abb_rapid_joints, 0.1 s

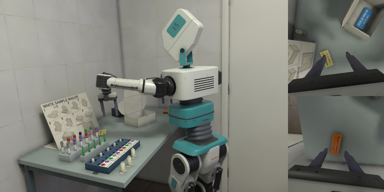R joints 92 28 -99 50 89 -84 -94, 635 -311 91, 6 -12 -99, 90 44 0, 71. L joints 106 53 -110 84 104 -76 -12, 540 319 130, 9 -11 -99, -65 -76 3, 84. Torso joints 390. Base. Camera -904 989 559, 81 -55 -19, -57 -82 -6
T_ROB_R: MoveAbsJ [91.9,28.0,-98.9,49.6,88.6,-84.4,-94.2], vmax, fine, tool0;
T_ROB_R: g_MoveTo 71.5;
T_ROB_L: MoveAbsJ [106.3,52.5,-110.4,83.9,104.0,-76.2,-12.1], vmax, fine, tool0;
T_ROB_L: g_MoveTo 84.2;
Set_torso [390.1];
Set_base [0.0,0.0,0.0];

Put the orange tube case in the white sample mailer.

T_ROB_R: MoveAbsJ [92.0,28.0,-98.9,49.6,88.6,-84.4,-94.2], vmax, fine, tool0;
T_ROB_L: MoveAbsJ [104.4,50.6,-112.4,75.1,103.5,-78.2,-13.3], vmax, fine, tool0;
